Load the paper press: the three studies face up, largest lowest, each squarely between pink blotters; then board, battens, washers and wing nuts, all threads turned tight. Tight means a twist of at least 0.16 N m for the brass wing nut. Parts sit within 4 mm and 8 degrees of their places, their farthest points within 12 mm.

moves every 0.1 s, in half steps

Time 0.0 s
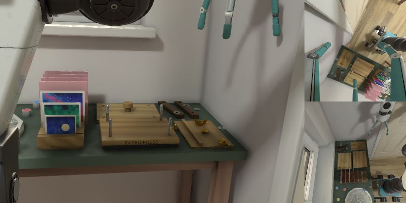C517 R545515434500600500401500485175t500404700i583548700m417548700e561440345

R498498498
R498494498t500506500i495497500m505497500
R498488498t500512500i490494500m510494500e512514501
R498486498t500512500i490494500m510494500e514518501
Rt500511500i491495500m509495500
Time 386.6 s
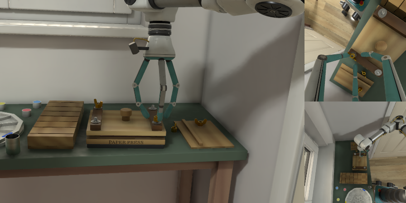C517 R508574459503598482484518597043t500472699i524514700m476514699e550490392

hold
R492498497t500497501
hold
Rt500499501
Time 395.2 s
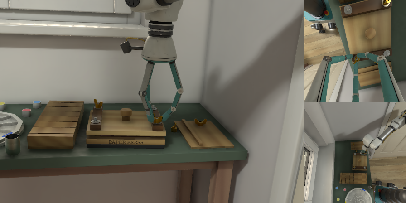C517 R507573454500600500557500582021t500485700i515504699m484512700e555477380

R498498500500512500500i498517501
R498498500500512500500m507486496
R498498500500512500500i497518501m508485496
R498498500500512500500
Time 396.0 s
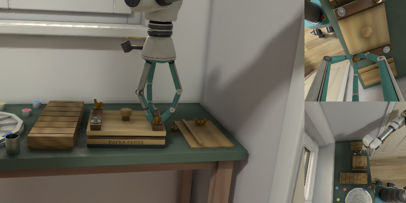C517 R506573454500600500568500573020t500485700i515506699m484511700e555477380

R498498500500512500500m510483494
R498498500500512500500i496521501m511482494
R500498500500512500500i496521501m511481494
Ri496522501m511480493
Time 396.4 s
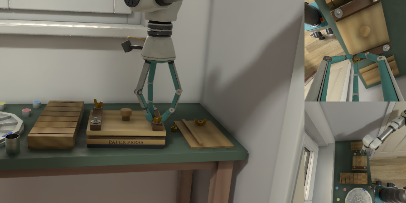C517 R506573454500600500572500569020t500485700i514505699m484511700e555477380

R500498500i496523501m512479493
hold
Ri495525500m512478492
Rm513478492
R500498500500504500500i495526500m513477492
R498498500500512500500m514476491
R498498500500522500500i495527500
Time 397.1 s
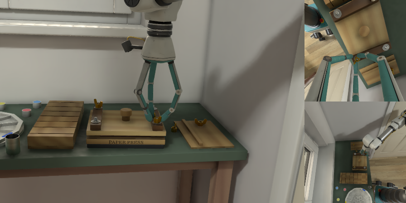C517 R506573454500600500574500568020t500485700i514504699m484511700e555478380

R498498500500530500500m514475491
R498498500500534500500i494529500m515474490
R498498502500534500500i494531501m515473490
R498498502500532500500m515471490
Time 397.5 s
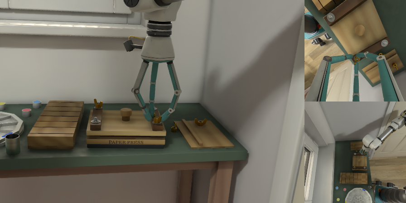C517 R506573454500600500584500555020t500485700i515501699m485513700e555478380

R498498500500524500500i494534501m515470489
Ri495536501m515469489
Rm515468488
Ri496537501m515467488
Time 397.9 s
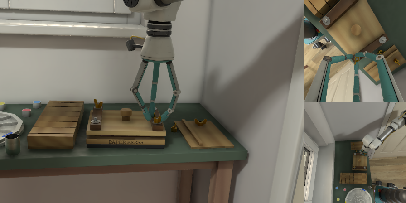C517 R506573455501600500588499547020t500485700i515499699m486514700e555478380

Ri497538501m515466487
Rm515465487
R498498498500498502500t500496500i502541501m512466487
R498498498500488502500i503541501m511465487
R498498498500466500500i504542501m510465487
